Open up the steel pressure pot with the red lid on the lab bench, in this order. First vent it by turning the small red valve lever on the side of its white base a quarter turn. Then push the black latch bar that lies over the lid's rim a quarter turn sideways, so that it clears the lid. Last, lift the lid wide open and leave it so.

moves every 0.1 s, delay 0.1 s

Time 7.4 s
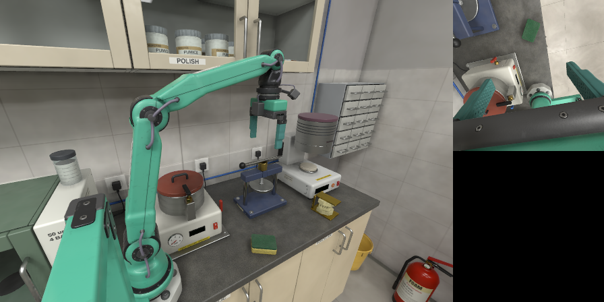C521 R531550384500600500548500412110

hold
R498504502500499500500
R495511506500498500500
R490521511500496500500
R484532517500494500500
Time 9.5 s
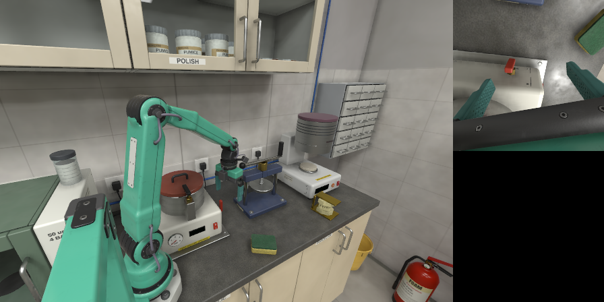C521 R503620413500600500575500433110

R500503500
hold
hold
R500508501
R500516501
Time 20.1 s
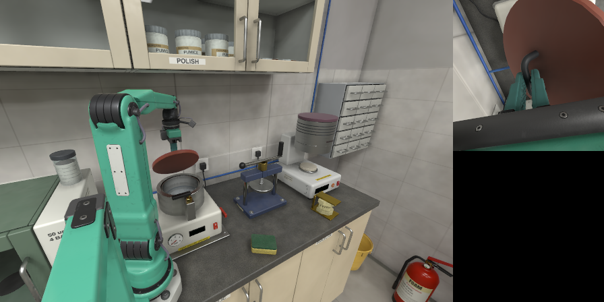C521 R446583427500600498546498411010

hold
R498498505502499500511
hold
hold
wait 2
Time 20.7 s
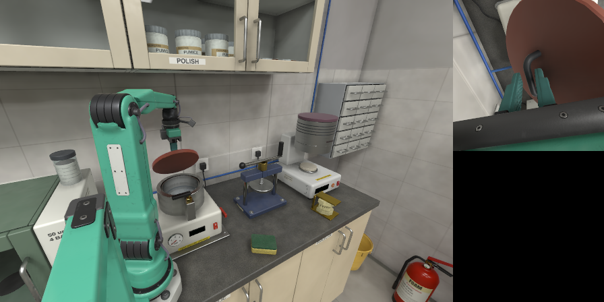C521 R445582428500600499547499412020

hold
R500496500
R501488500
R507479502502499500500
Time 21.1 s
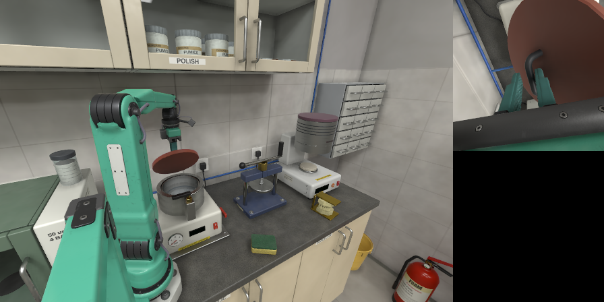C521 R445582428500600500547500412020

R516471504504498500500
R531472507507497499500
R547477510511496498500
R558485509515495495500
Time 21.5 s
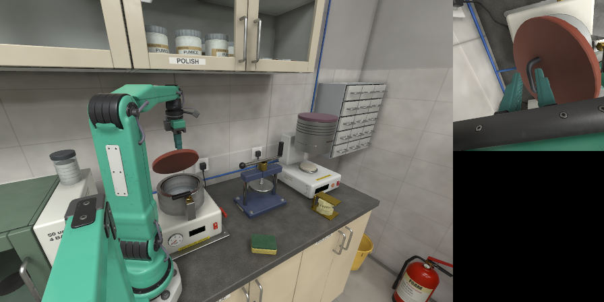C521 R452572430501600506550505413020

R563489505516494493500
R558494490515494491500
R547500470513495490500
R533507454512496490500
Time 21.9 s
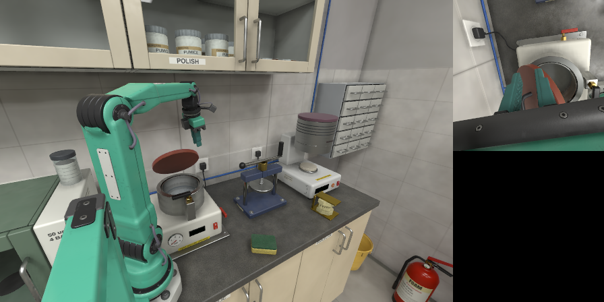C521 R472569430508597524556516419020

R519512446510496490500
R505517451508496492500
R490521463507497494500
R480520477506497498500
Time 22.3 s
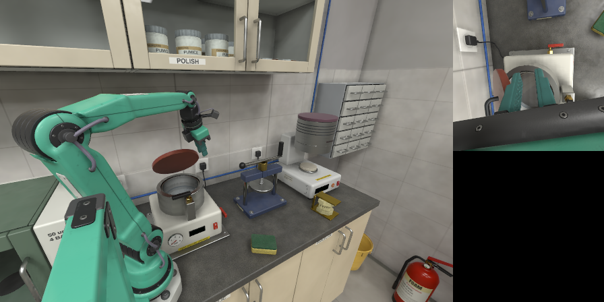C521 R477573413517592536562519424020

R477514489505498500500
R479504501504498502500
R483493511
R485484519502499503500
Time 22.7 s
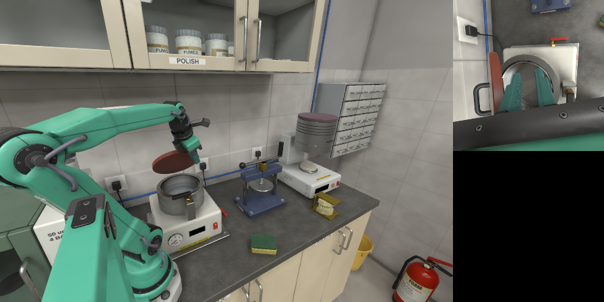C521 R470577410516589542564523427020

R485480525501499504500
R483479529501499504500
R481480533501499504500
R480482535501499504500
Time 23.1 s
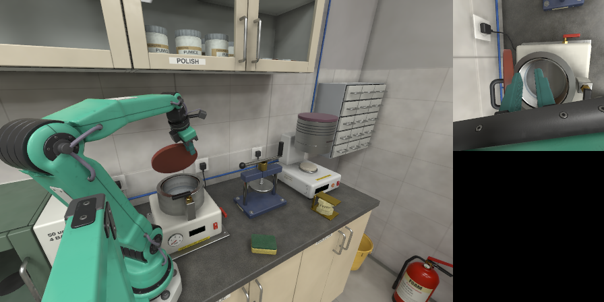C521 R465570418512589543564527428019

R480485536501499504500
R480489536501499504500
R480492535501499503500
R482495531501499503500
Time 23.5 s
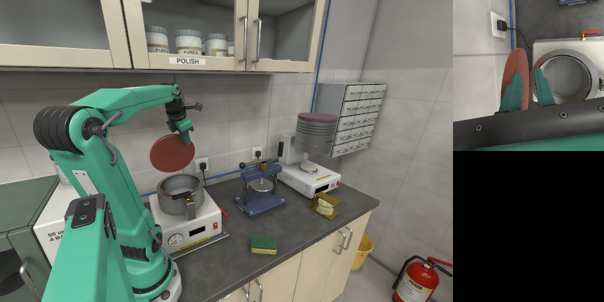C521 R459565429507589544563530428020

R485497526501499502500
R488498521501499502500
R490499516
R495500508
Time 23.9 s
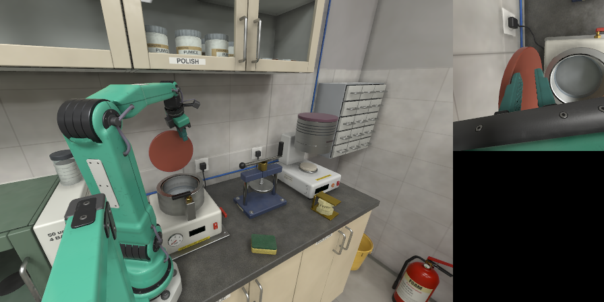C521 R454564437505589544563532429020

R500500498501500500500
R506501487501500499500
R513502476500500498500
R516502470500500497500
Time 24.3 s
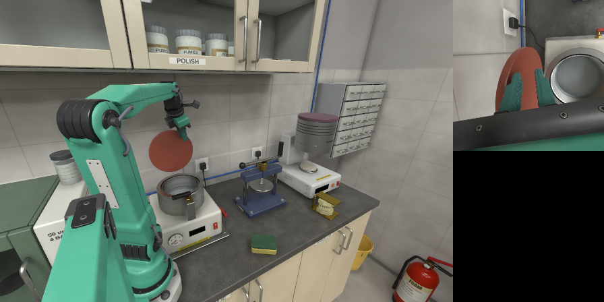C521 R455564436505589545563532429020

R515502473
R510501481500501498500
R506501490
hold
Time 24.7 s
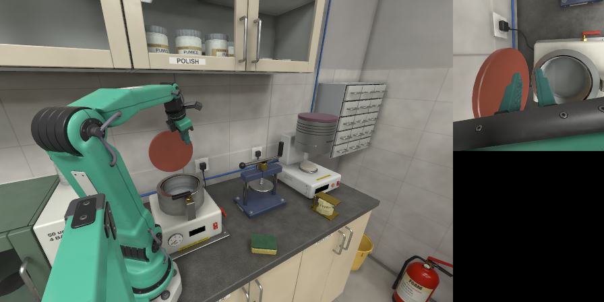C521 R460564427508589545563531429020

R501501499499500500500
R501500500
hold
hold
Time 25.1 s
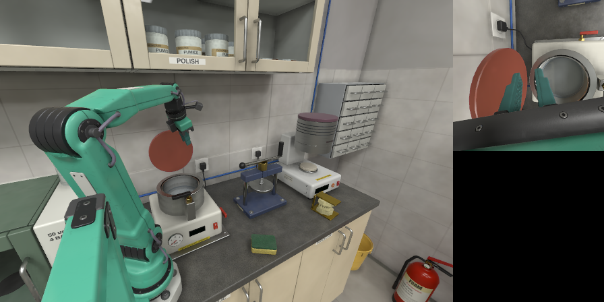C521 R460565427508589545563530429020

hold
R505500498500500499540
R511501494500500498540
R520501489499501497540
R527502486499501496540
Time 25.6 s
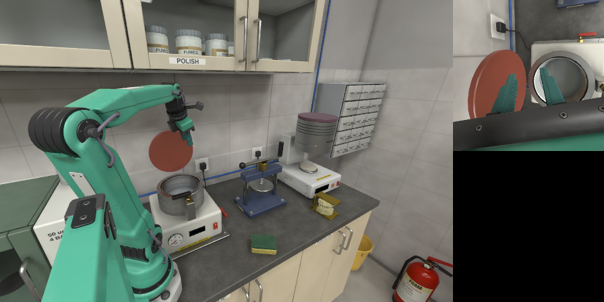C521 R462565426509589544563529428046

R532502484499501495540
R532502483499501495525
R527501486498501496500
R520501489498501497500
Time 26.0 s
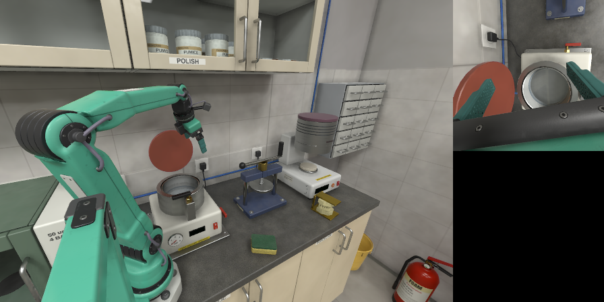C521 R471565421515589543564525427110

R512501494
hold
hold
hold
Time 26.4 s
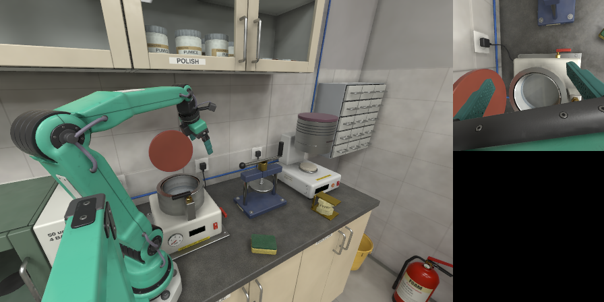C521 R476566418517589542564522426110

hold
hold
hold
hold
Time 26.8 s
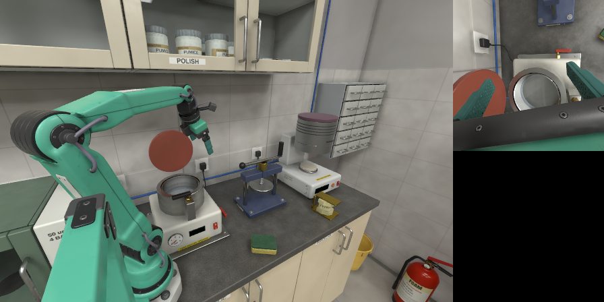C521 R477566418517589542564522426110

hold
hold
hold
hold
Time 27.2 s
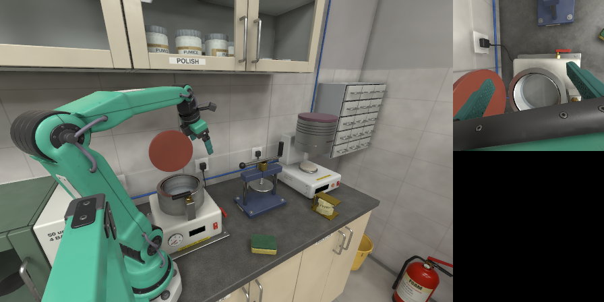C521 R477566418517589542564522426110

done
